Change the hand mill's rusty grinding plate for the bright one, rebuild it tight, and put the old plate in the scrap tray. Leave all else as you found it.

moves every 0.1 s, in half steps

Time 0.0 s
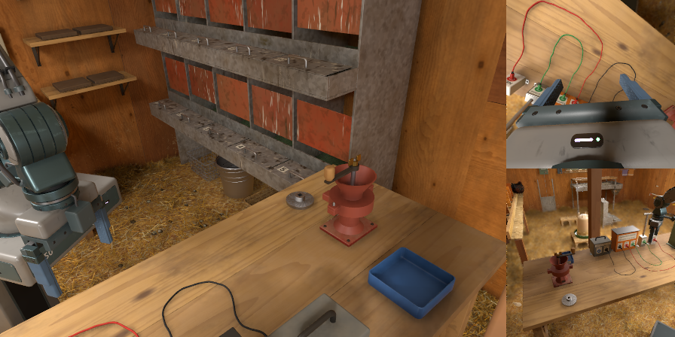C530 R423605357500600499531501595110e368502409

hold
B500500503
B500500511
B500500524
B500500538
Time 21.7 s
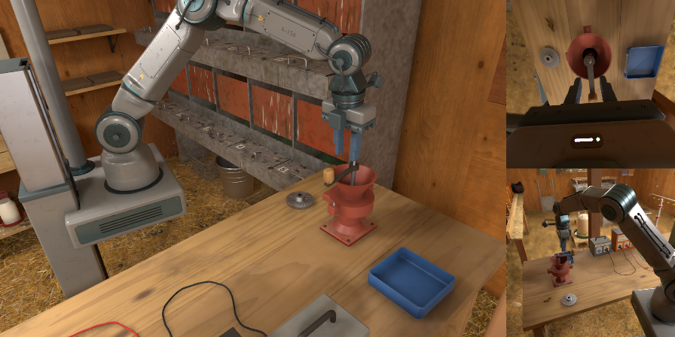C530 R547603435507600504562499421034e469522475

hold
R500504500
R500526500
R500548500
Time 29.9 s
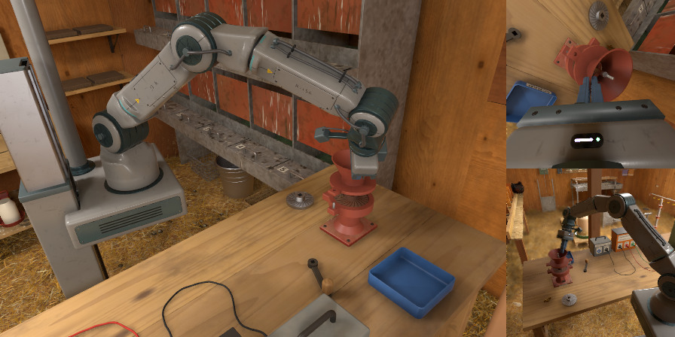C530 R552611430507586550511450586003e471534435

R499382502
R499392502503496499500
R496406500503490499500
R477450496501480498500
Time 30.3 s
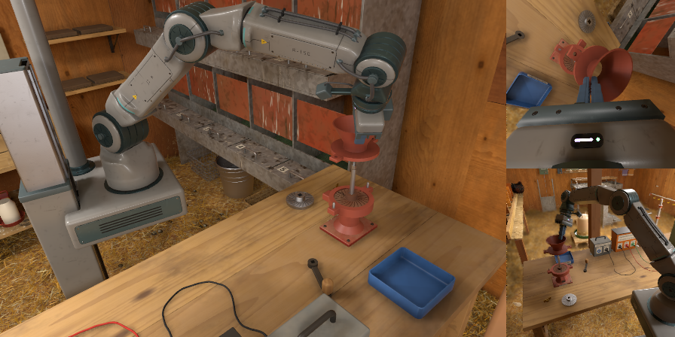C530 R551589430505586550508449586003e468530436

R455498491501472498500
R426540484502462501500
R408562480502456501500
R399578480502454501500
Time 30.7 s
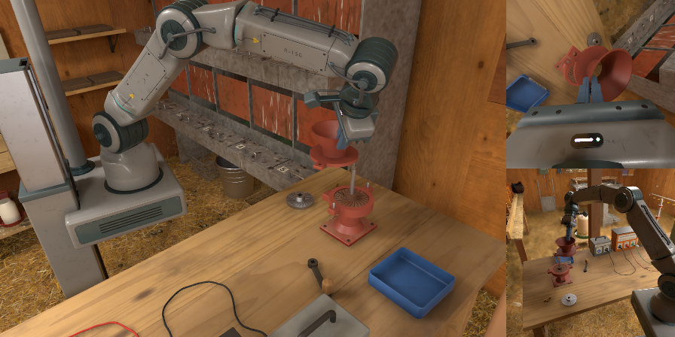C530 R539594428493587550486450585003e464527435

R397582479500454500500
R401584476502454501500
R407588478502454501500
R419596480502454501500
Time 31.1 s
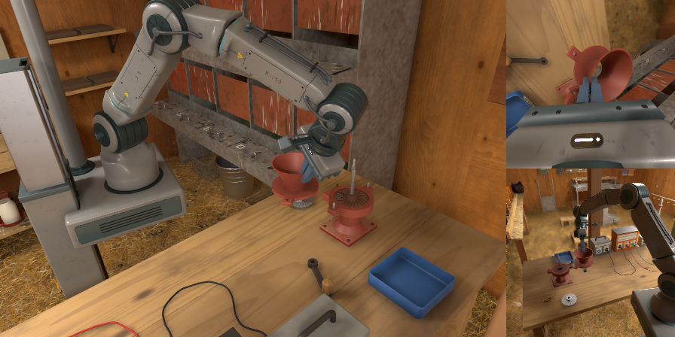C530 R518612423477587544459450577003e460525432

R434604483502452501500e509524473
R457612487502452501500
R477614492502456501500
R492598498502468501500
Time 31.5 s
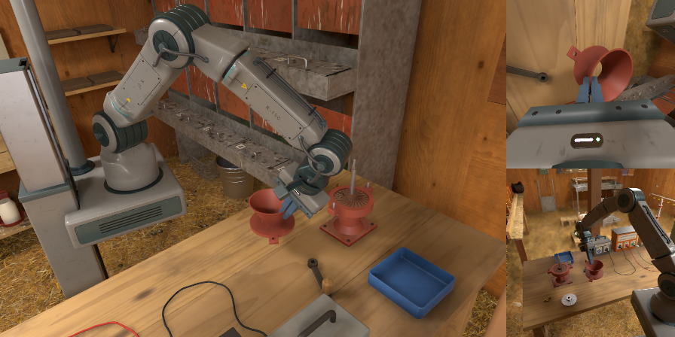C530 R509635420464587534436451559003e464532428

R497574501502482501500
R500554500502492501500
R500544500
R500526500
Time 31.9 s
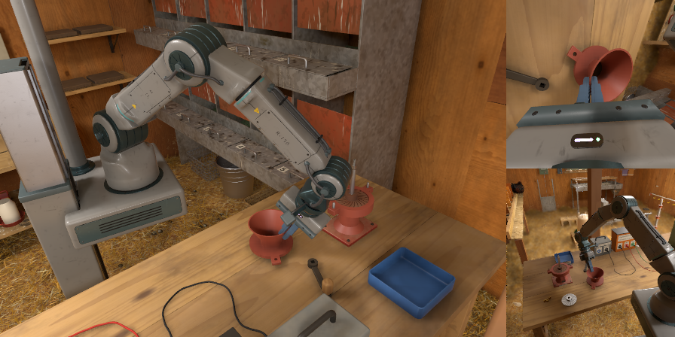C530 R508649420461587531431450553003e470540426

R498510499500500500523
R498502499500500500500
hold
hold
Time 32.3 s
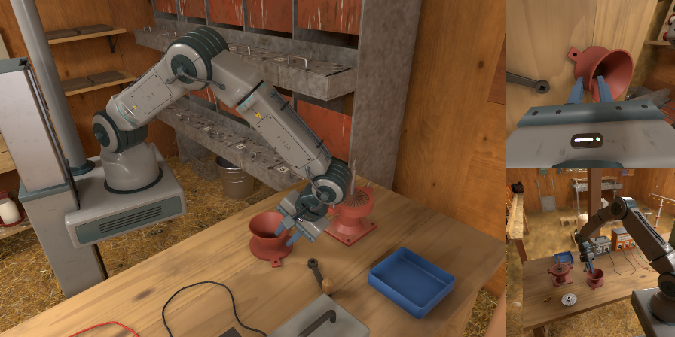C530 R508650420461586531432450553026e470541425

hold
hold
R504490497
R510480494
R516466488
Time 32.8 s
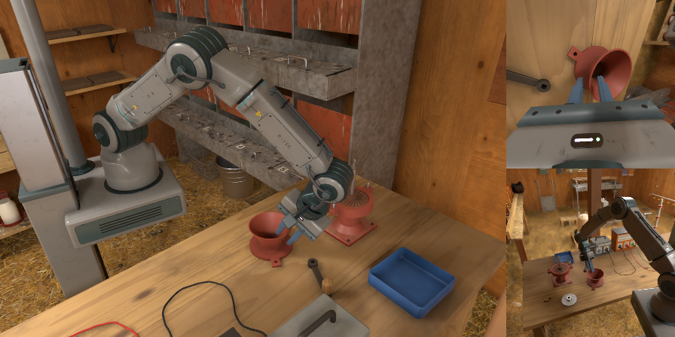C530 R509648420461586531432450553026e470540425

R520456486498500499524
R520436484496496495500
R522424485492490491500
R538428489486484485500
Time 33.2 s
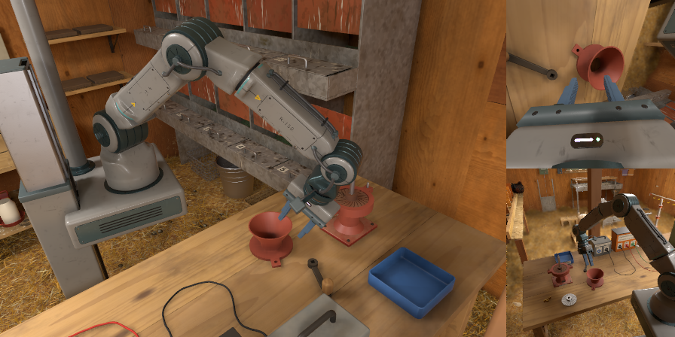C530 R513636416463589527428454552050e467535428

R559442494480478482500
R592456496476472482500
R617462497472468480500
R628468510468466480500
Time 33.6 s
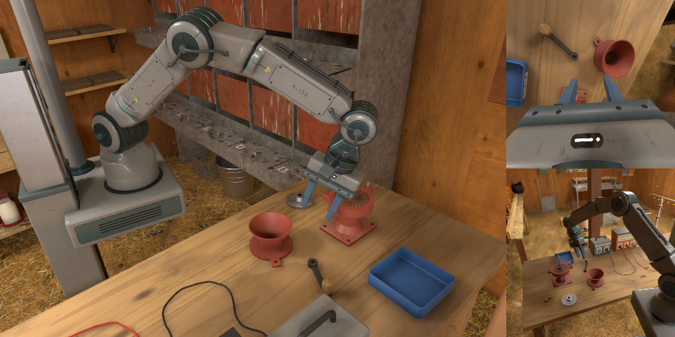C530 R530626415471596507415472544050e471533436

R621468529465464480500
R596468554464464482500
R567470572465466485500
R538472588467470489500
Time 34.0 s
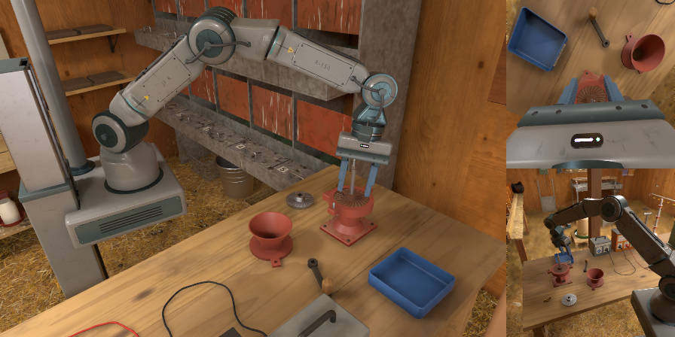C530 R549620422483597481405489528050e477534450

R519472596469472490500
R509478594473476491500
R505484581475478495500
R503510548483486497500
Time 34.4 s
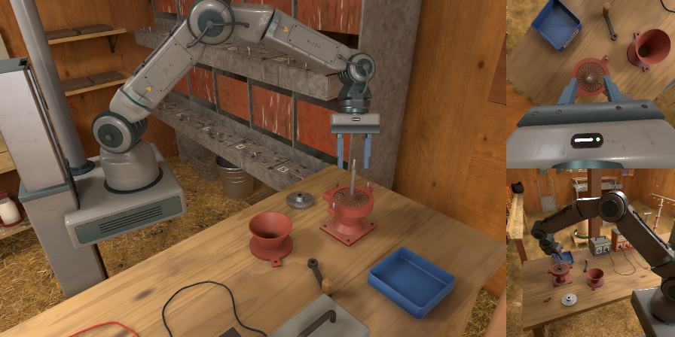C530 R553615443496590458400500509050e475527466

R501534514489492499500
R499552486
R499554477
R499536481500500500500
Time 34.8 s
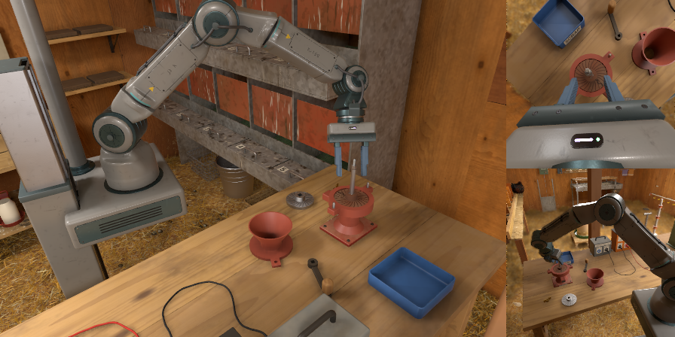C530 R553623443498588453400501505050e477530467

hold
R498500499
hold
R501504498
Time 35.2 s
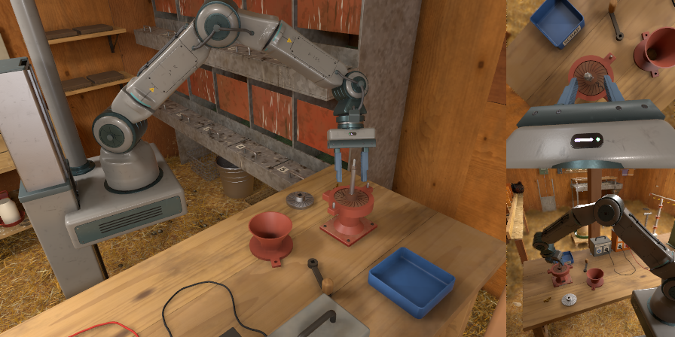C530 R553625442498588453400501505050e477530467

R501520494
R500540491
R498548487
R499540490
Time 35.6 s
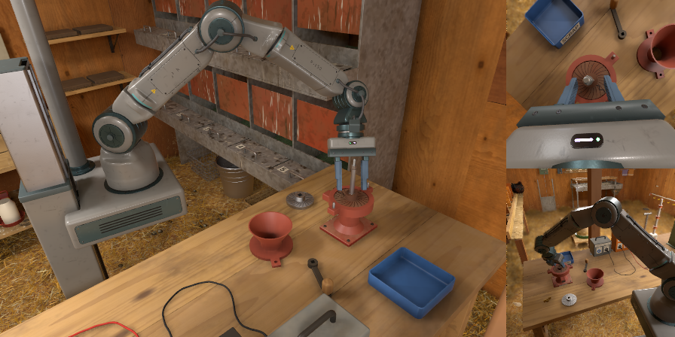C530 R553632440498588453400501505050e480533466

R499522493
hold
R500500500
R500500500500500500460
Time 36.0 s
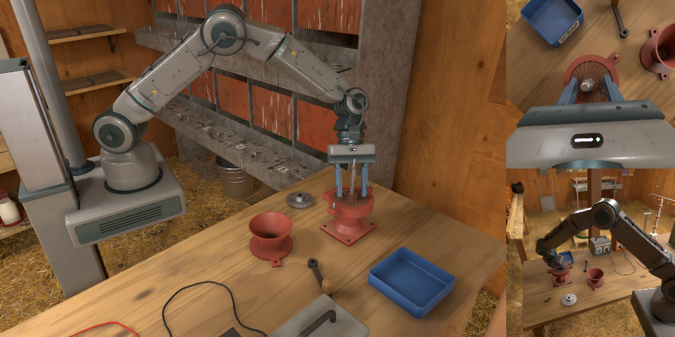C530 R553634440498588453400501505050e481534466

R500500500500500500460
R500500500500500500460
R500500500500500500490
R500500500500500500490
R500500500500500500490
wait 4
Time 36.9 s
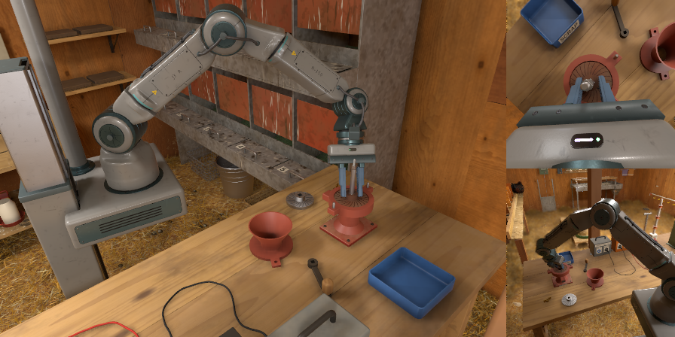C530 R553635440498588453400501505030e481534466

R500482500
R500462500
R500432500
R497414501e472468493
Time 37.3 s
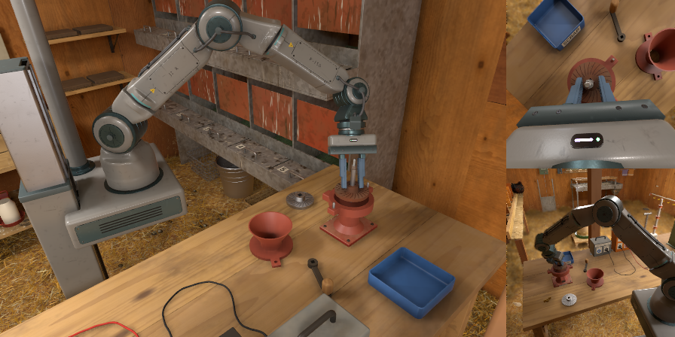C530 R553626440498588453400501505030e478532466

R500406500e470466492
R500408500
R500408500
R499408502
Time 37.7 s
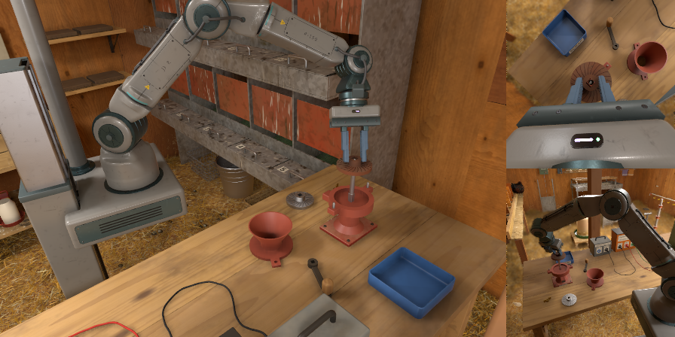C530 R553607440498588453400501505030e472525465

R500408500498496499500
R502416497498492499500
R508450482500484500500
R516496463500478500500
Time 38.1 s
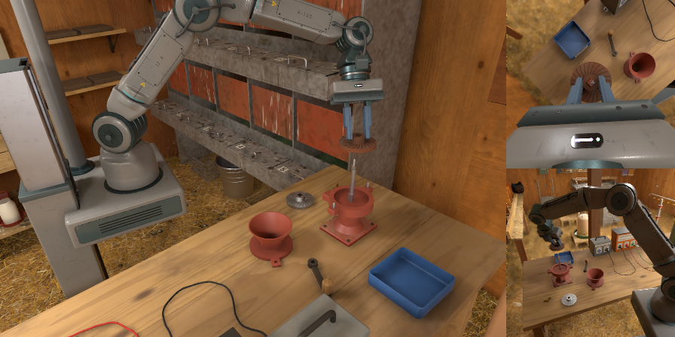C530 R554594437502588453400501497030e468521465

R530542439500470500500
R536568424500466500500
R538582416500464500500
R539586414498462499500
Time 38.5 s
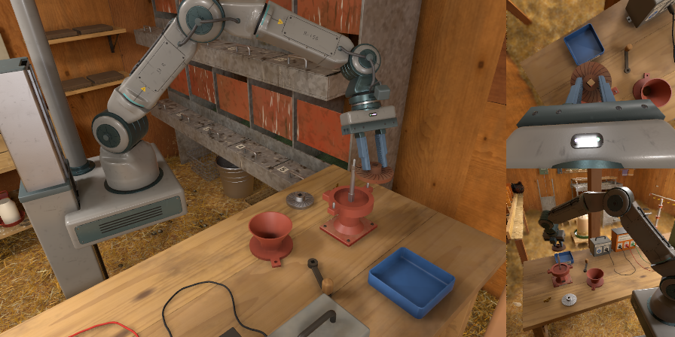C530 R561608422513588455403501474030e471525457

R539586414498462499500
R539586414500464500500
R539586414500464500500
R538588416500464500500
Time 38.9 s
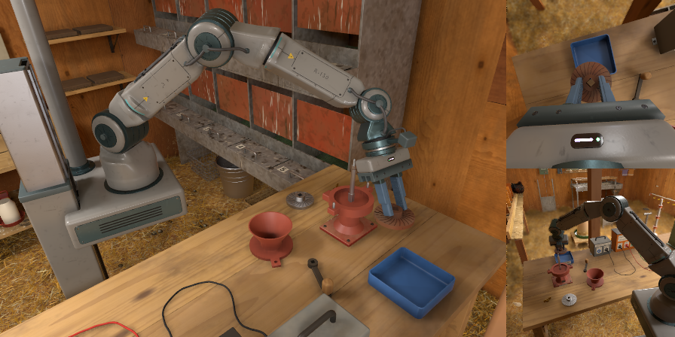C530 R569626405523588459413500450030e477535445

R538586416499464497500
R536582419499466497500
R525572443501476498500
R512556470500486500500
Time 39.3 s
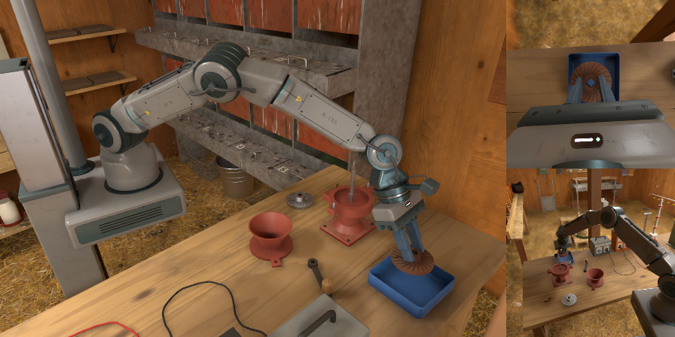C530 R575642390531588465425500434030e480549432

R505530491
R501510498
hold
hold
R500522500
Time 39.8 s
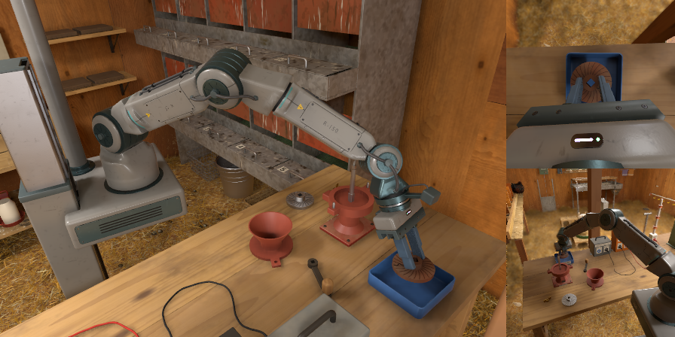C530 R576645390532588465426500433030e481553431

R498546499
R497560498
R498548499
R500526500
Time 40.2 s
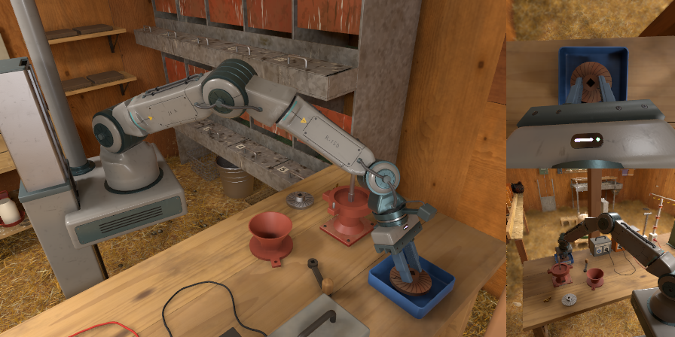C530 R576655390532588465426500433030e484558431

R500510500500500500520
hold
hold
hold
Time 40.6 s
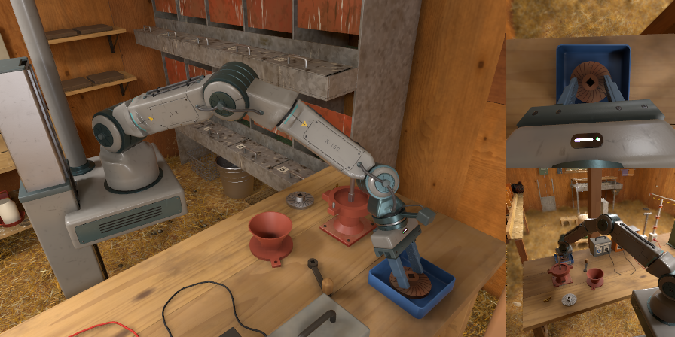C530 R576656389532588465426500433050e484559430

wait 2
R500484500
R500464500
R500436500500502500500
R495424502502506501500
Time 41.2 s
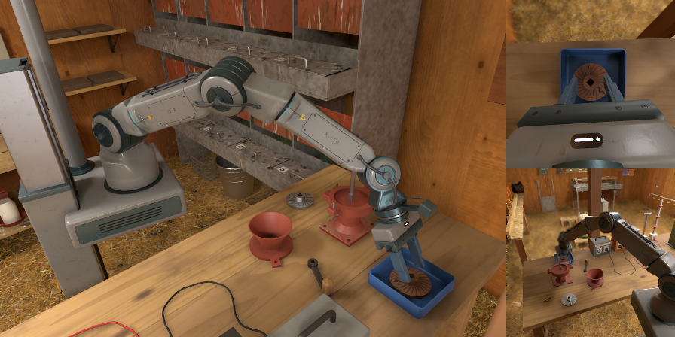C530 R576650389532588465425500433050e483555431

R476434510502510501500
R449456517502514501500e467436509
R416476531502516501500e459420520
R391486539503520502500e453410535
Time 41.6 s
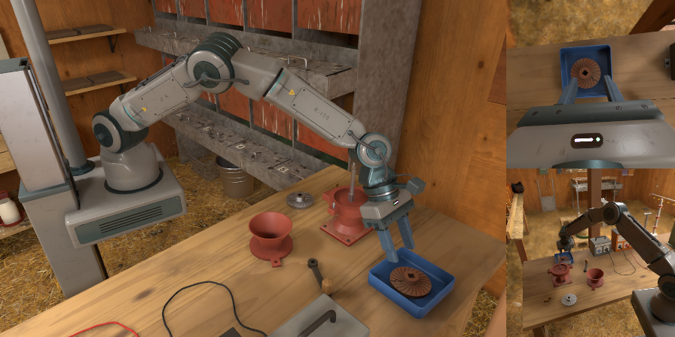C530 R566639393528589463420501440050e476542433

R376494545503522502500
R373498546503522502500
R372500547501522503500
R375500551501522503500
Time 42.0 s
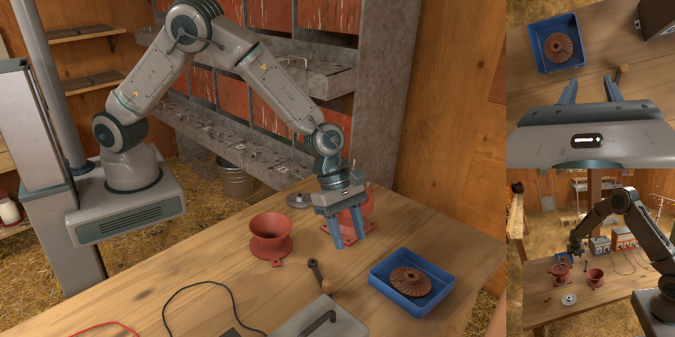C530 R544639401523589462413502451050e467525444

R387502567501524503500
R401502582501526503500
R428502604501526503500
R456500620499526502500
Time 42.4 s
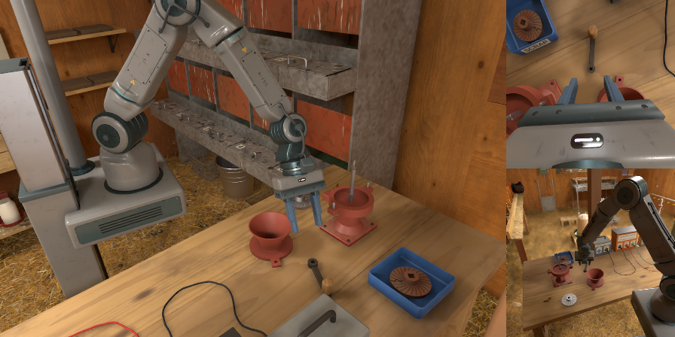C530 R521639418515590459405501469050e461516459

R485500629499526502500
R506500632499524502500
R517502633499522502500
R518502632497520501500
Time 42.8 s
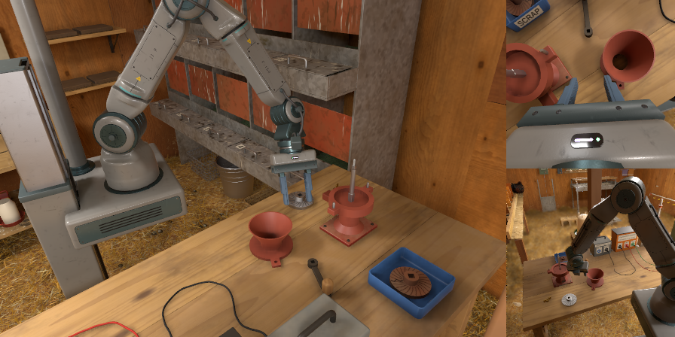C530 R520639444507590456401501485050e463516472

R519504630497522501500
R519506625498522499500
R515516600498518499500
R510526568498514499500
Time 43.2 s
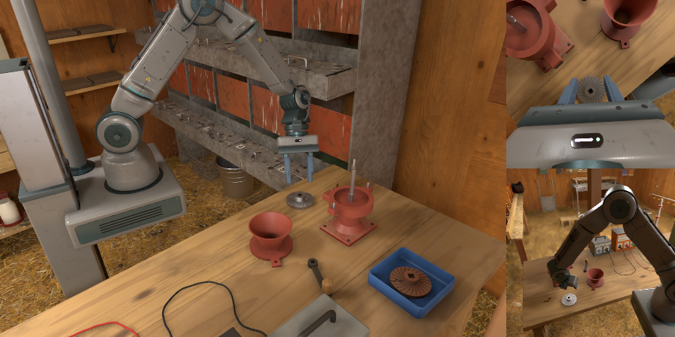C530 R524640469501589454400501500050e467521484

R505542532497510501500
R501550510500506500500
R500538500
hold
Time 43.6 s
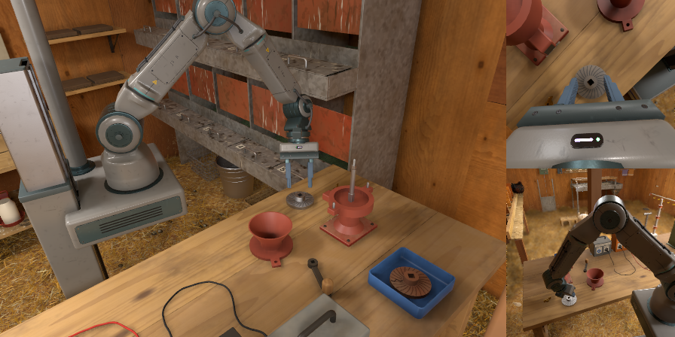C530 R524649473498588453400501505050e473527488

hold
hold
hold
R500518500
R500536500
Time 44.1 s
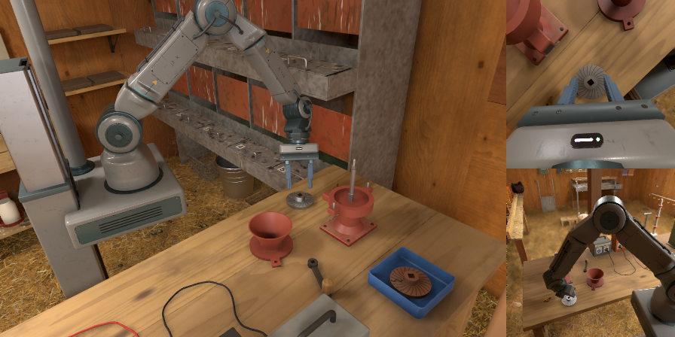C530 R524650473499589454400501505050e473528488

R503542499
R503534499
R500520500
hold
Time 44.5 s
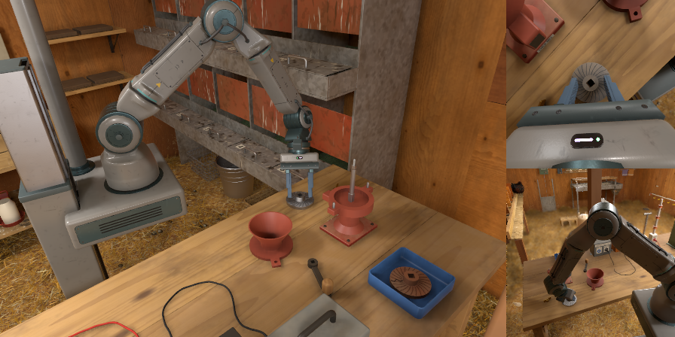C530 R525657473499589454400501505050e477532490

hold
R498500499500500500460
R500500500499500502460
R500500500499500502460
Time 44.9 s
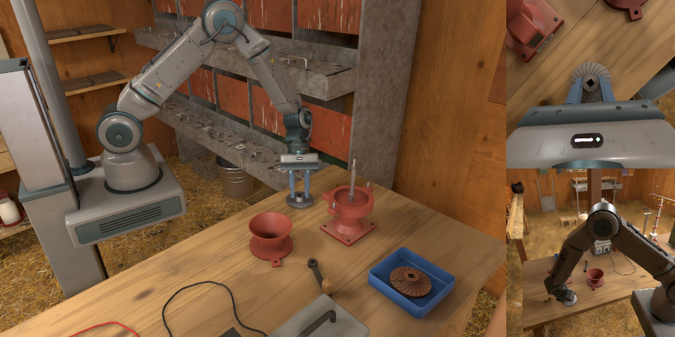C530 R525657473498588453400501505029e477532490

R500500500500500500490
R500500500500500500490
R500500500500500500490
hold
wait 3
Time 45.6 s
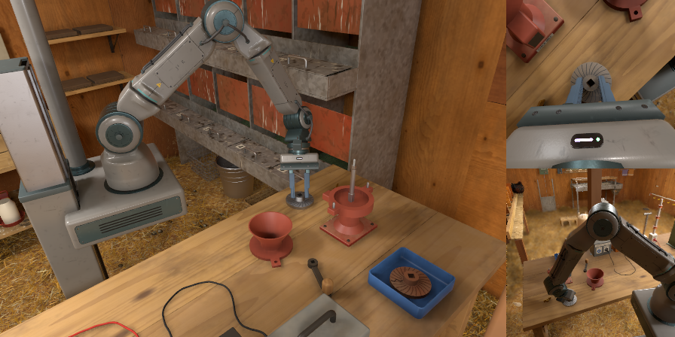C530 R525657473498588453400501505029e477532490

R500490500
R500476500
R501442498
R501408498500498500500
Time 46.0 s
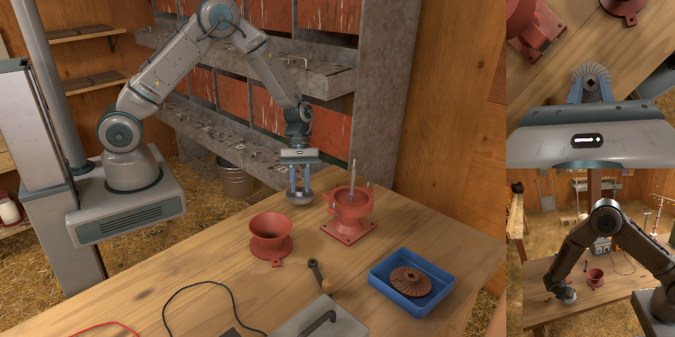C530 R525650473498588453400501505029e475529489

R505382496500496500500
R510376490500496500500
R526382471500496500500
R541392452500494500500
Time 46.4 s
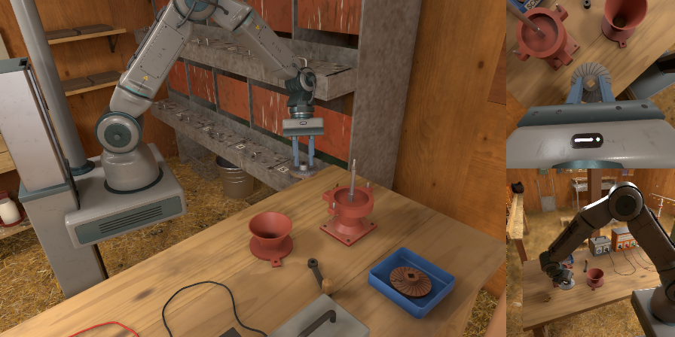C530 R528626469500589454400501501029e463518483

R554402436498494499500
R560408430498494499500
R565416426
R566418423500496500500
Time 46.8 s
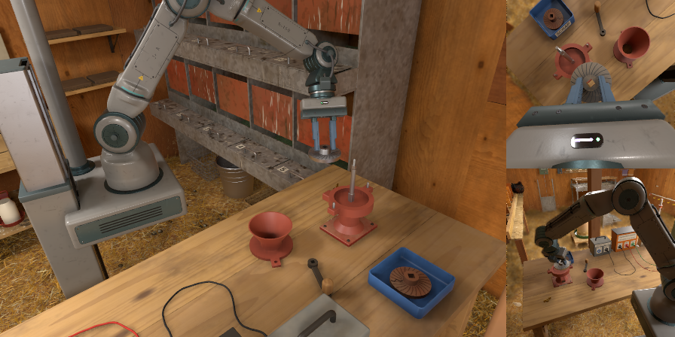C530 R540608455501588453400501498029e461515476

R566424423500494500500
R565430426498494499500
R551454442498496499500
R534482460498496499500
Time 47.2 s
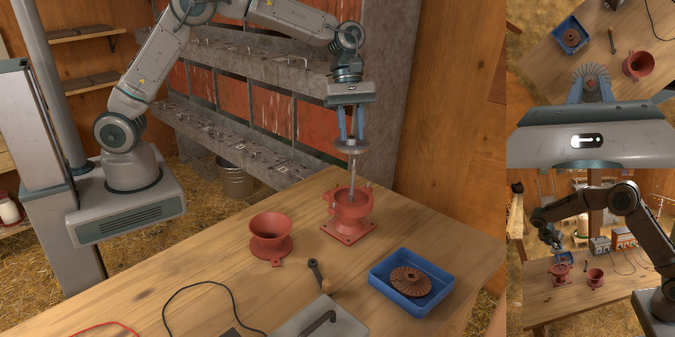C530 R552596441503588453400500495029e465518470

R516520479
R506540494
R500534500
R499512502
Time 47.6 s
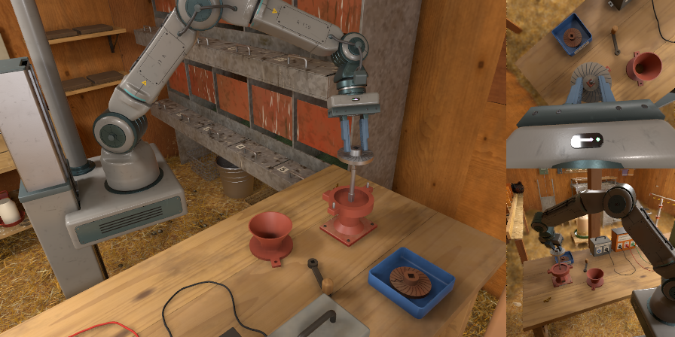C530 R554602439503588453400500494029e468521469

hold
hold
R500508500
R500516500501498498500
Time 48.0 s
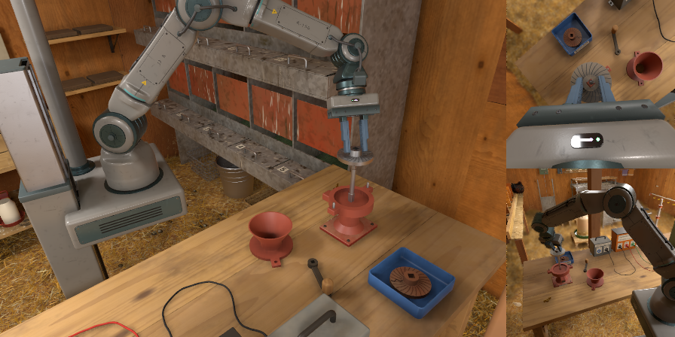C530 R553603439504588453400501494029e468521469

R500524500
R500526500
R499526502
R499522502
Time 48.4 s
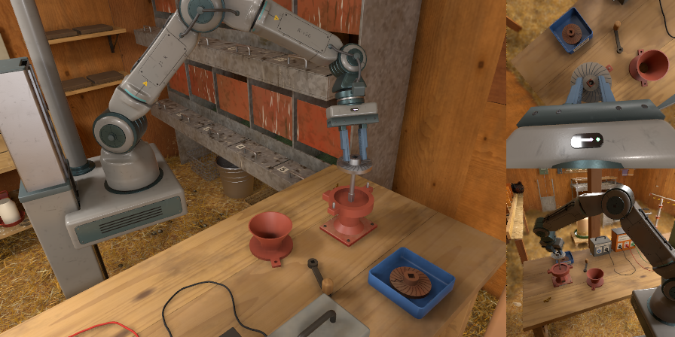C530 R554609439505588453400501493029e470522469

R499516502
R500512500
R500508500
R500506500
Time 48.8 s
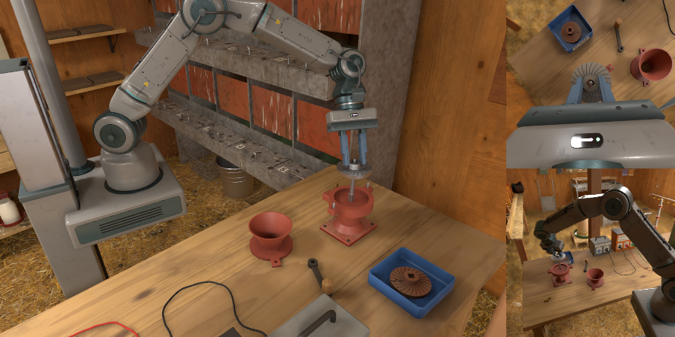C530 R554612439505588453400501493029e471523469

hold
hold
hold
R497514501
R499530502
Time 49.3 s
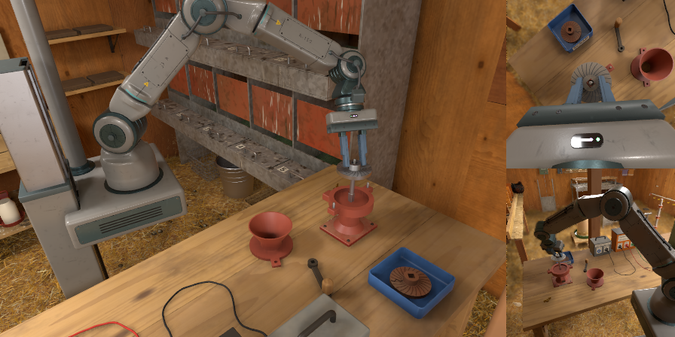C530 R554613439505588453400502493029e471524469

R500548500
R500554500
R499554502
R499546502
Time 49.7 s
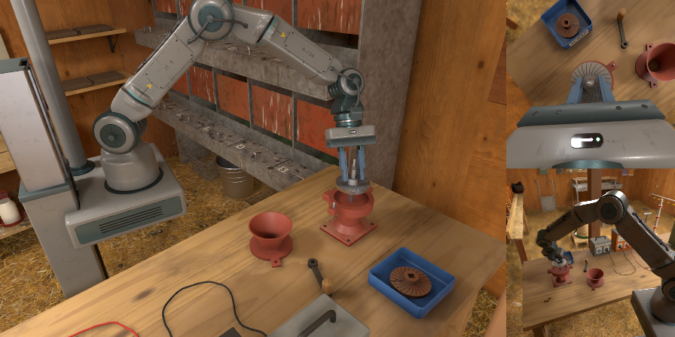C530 R554624439505588453400501493029e475527470

R499536502e516516493
R498530499e511514492
R498524499
R500520500
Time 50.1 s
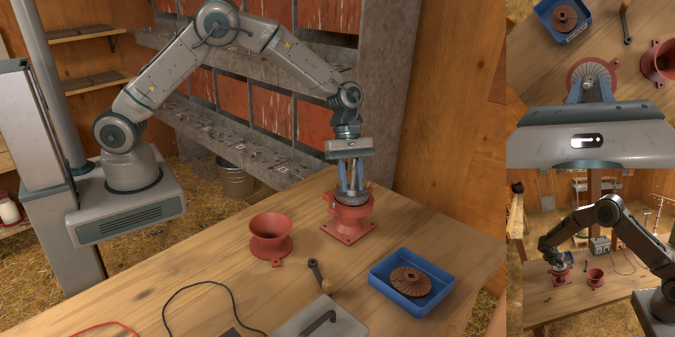C530 R553631439505588453400501493029e477530469

R500516500
R500514500
R499508502
R499504502
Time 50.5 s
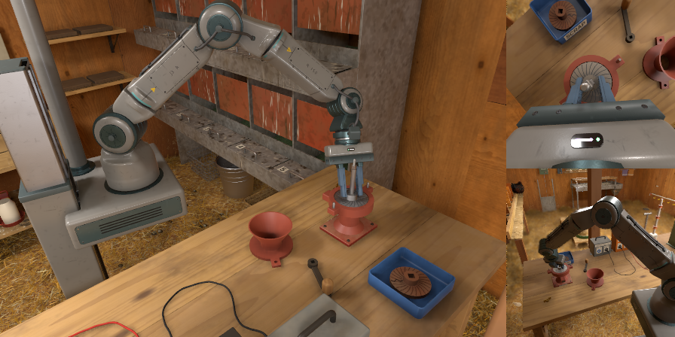C530 R554634439505588453400501493029e479532469

hold
hold
R500502500500502500521
hold
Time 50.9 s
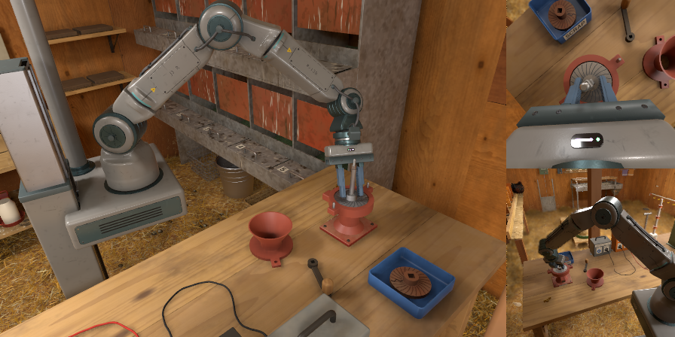C530 R554635440504588454400501493048e479532469

R500500500500500500500
hold
R499486506
R498462520
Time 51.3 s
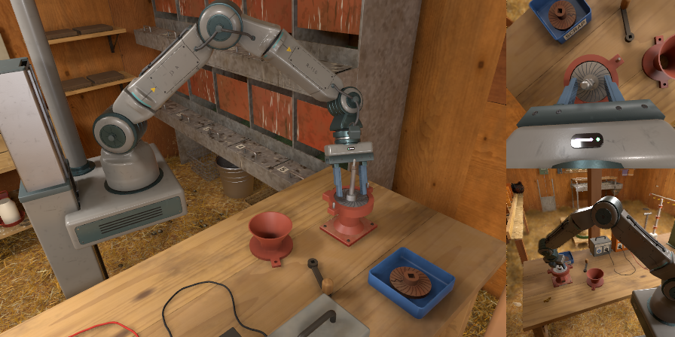C530 R553633440504588453400501493050e479532469

R498434529504504500476
R496412528511510501500
R497420505519518504500
R496446479525522505500
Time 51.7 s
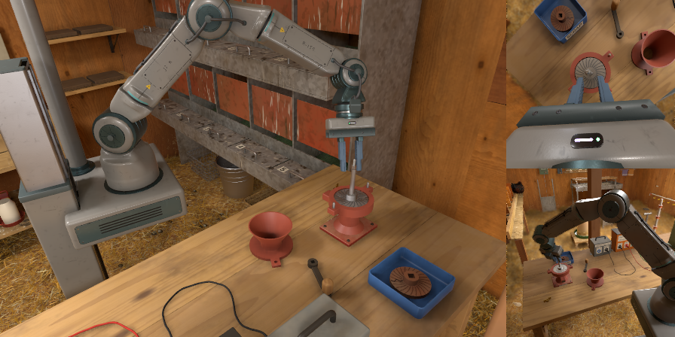C530 R553619444501591459400501499026e473526468

R497482448527526509500
R498508423529528510500
R495526410528532511500
R489534406528532511500
